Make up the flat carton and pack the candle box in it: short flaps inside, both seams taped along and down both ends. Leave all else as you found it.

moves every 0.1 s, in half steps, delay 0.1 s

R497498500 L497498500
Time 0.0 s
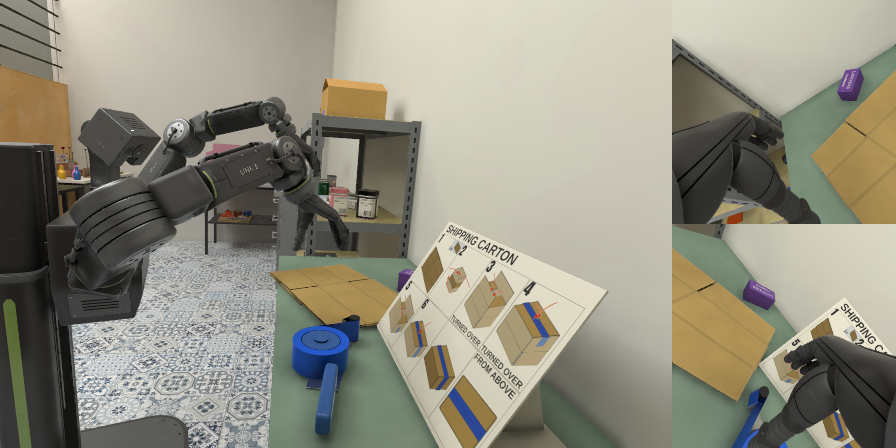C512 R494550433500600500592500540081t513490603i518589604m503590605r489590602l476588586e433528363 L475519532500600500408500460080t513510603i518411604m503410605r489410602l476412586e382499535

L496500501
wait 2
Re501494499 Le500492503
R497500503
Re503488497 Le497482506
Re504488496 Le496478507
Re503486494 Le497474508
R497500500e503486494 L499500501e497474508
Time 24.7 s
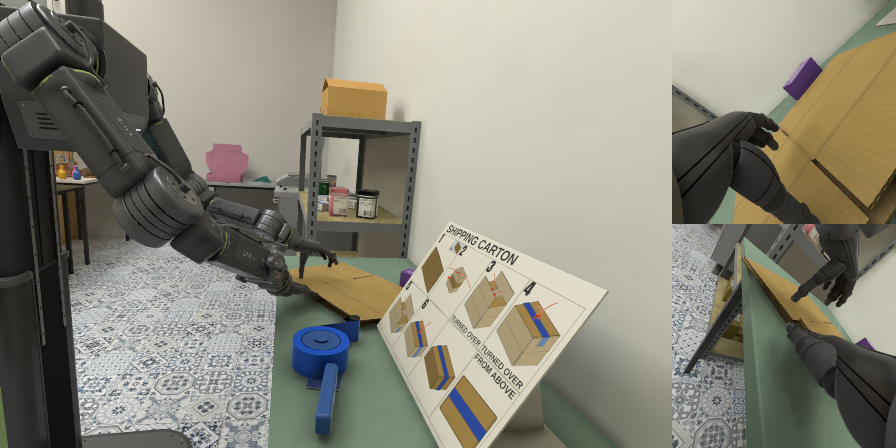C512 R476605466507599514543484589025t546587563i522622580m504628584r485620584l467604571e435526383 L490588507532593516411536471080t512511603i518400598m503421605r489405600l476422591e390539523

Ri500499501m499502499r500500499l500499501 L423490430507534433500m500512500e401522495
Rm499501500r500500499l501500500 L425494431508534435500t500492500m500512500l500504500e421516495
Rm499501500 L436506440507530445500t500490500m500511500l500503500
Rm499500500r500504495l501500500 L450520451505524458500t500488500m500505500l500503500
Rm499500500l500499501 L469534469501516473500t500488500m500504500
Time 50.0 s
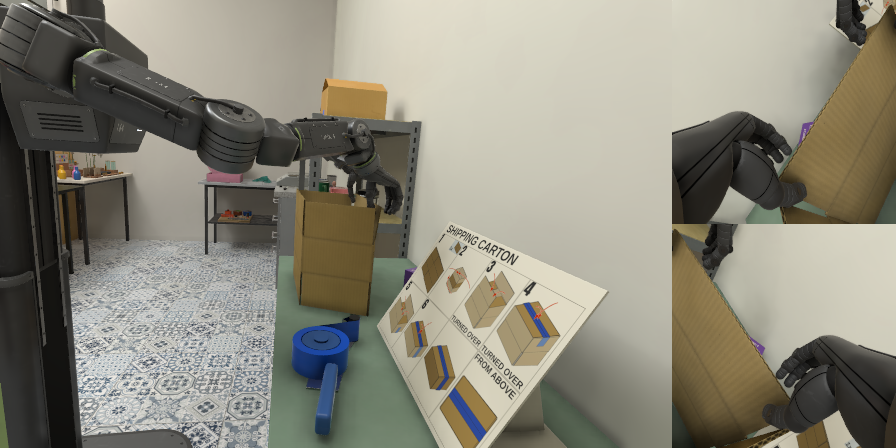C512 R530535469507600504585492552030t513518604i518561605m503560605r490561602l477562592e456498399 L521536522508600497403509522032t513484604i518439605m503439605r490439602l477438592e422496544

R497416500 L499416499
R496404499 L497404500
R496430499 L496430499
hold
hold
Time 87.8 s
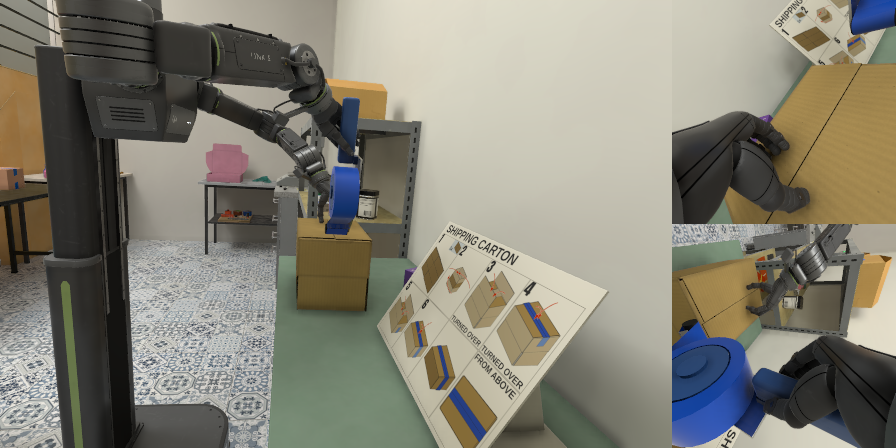C512 R507501443570571503494502600016t514523604i517553605m504552603r490545600l478538587e433475362 L500551511498600492406500533047t513490605i517431606m504429604r489429602l477427592e439484582

Re500566517
Re500578525
R499498504499500499500e500590534
Re500594542
Re502600552
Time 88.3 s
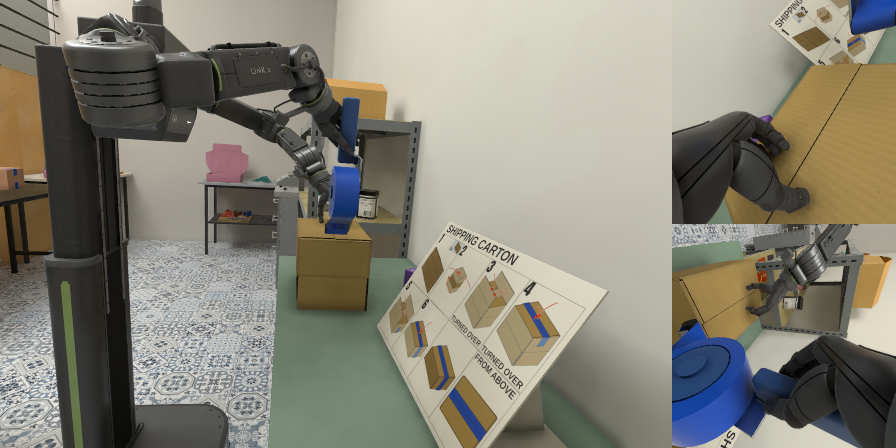C512 R507501444570571503494502600016t514523604i517553605m504552603r490545600l478538587e433487366 L500551511498600492406500533047t513490605i517431606m504429604r489429602l477427592e439484582

Re503598559
R499498501e503574548
Re503542531
hold
hold
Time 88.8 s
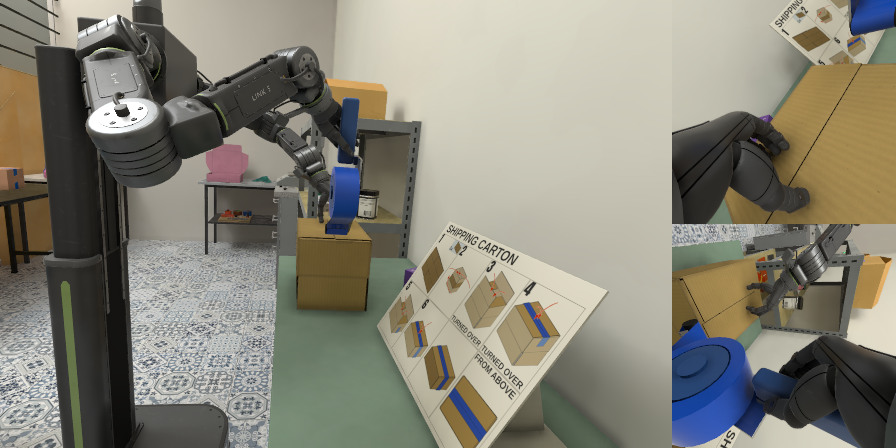C512 R507501443571571503494502600016t514523604i517553605m504552603r490545600l478538587e433504375 L500551511498600492406500533047t513490605i517431606m504429604r489429602l477427592e439484582

hold
hold
R499536490510500501500
R500576477523500503500
R501610465534500503500
R501618462537500503500e409552498
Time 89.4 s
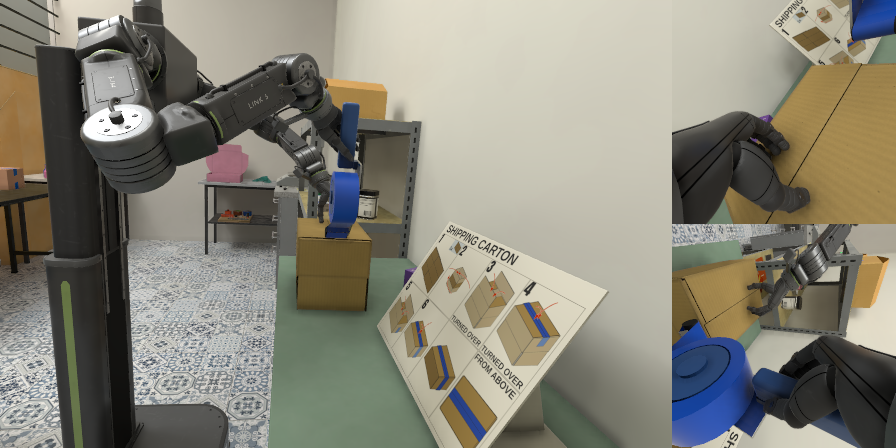C512 R507505442570571506494497600016t514523604i517553605m504552603r490545600l478538587e429506375 L500551511498600492406500533047t514490605i517431606m504429604r489429602l477427592e439484582

R500608475533500501500e428550513
R499592490527502501500
R499560501527514504500
R499532504531526508500
R499512504537534511500
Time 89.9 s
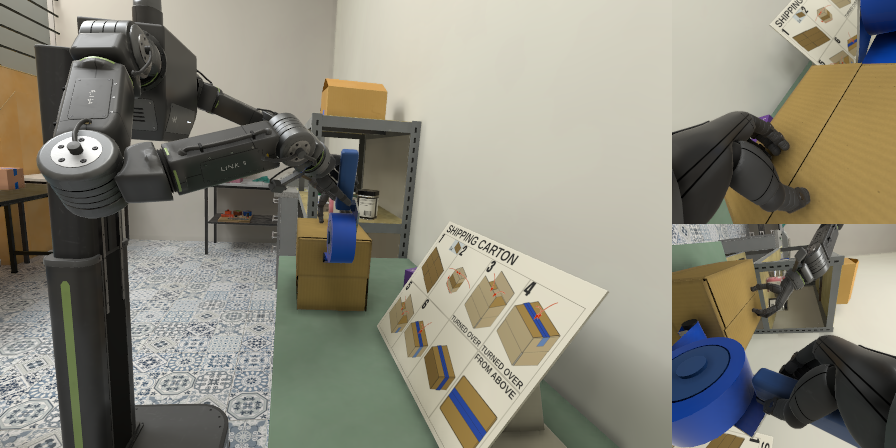C512 R507526438569569522495475597016t514523604i517552605m504551603r490545600l478538587e414516376 L500551511498600492406500533047t513490605i517431606m504429604r489429602l477427592e439484582

R497502506540538514500
R497498506541540513500t501530489i500491497m500494498
R497496506541538513500t503532489i500494498r500497498l505495497
R497494506531528508500t505532489i500497499m500495498r500495497l504495497
R497494508t507533489i500499499r501494497
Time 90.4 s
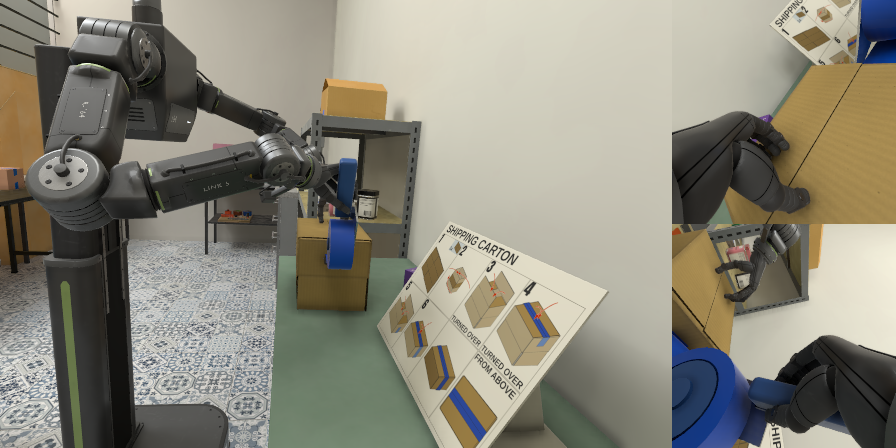C512 R507528437569569521521453586018t509517605i517546603m504548603r490544599l478538587e406522381 L500551511498600492406500533047t513490605i517431606m504429604r489429602l477427592e439484582

Rt509533489i500501500l504496497
hold
hold
hold
R494490523499494499500
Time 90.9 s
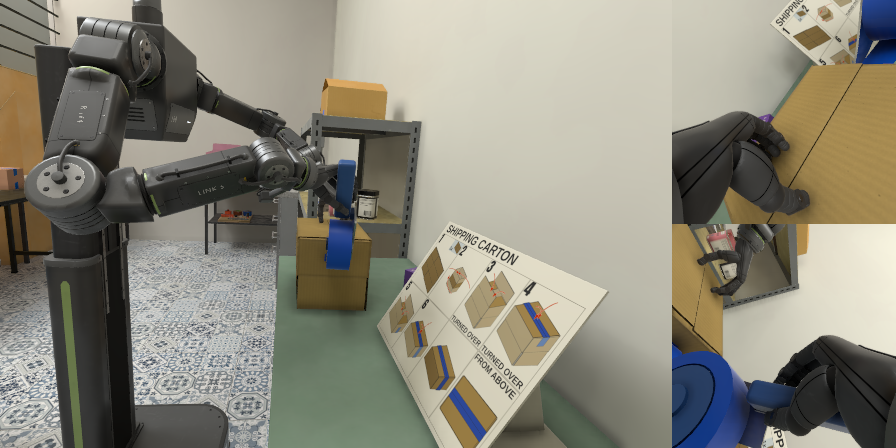C512 R507528437570569520527449582019t509515604i517546603m504547602r491542598l477538587e404524383 L500552511498600492405500532048t512491605i517431606m503430604r489429602l477427592e439484582

R492486531489488497500
R492480531
R494476523496492499500
R496470516
R497466511
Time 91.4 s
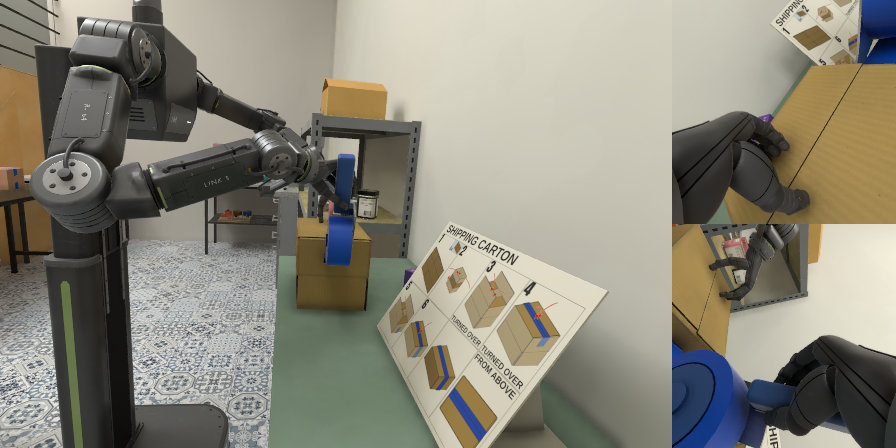C512 R506526440570569518522455587019t509515604i517546603m504547602r491542598l477538587e407523382 L500552511498600492405500533048t512491605i517431606m503430604r489429602l477427592e439484582

R497460508
R497456508
R497456508
R497456508
R497458511506500500500
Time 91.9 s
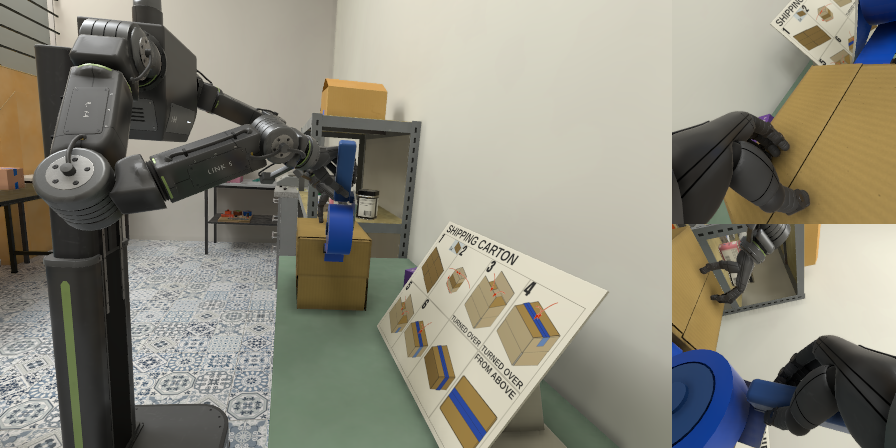C512 R506519440570569518521456587019t510515604i517546603m504547602r491542598l478538587e409521381 L500552511498600492405500532048t512491605i517431606m503430604r489429602l477427592e439484582

R497460517500498500500
R495458534477490497500e547486501
R490450555452482495500m500496498l504497497e581472501
R488438575436480493500m500494497e615462515
R491432583433484493500m500492496e633450525
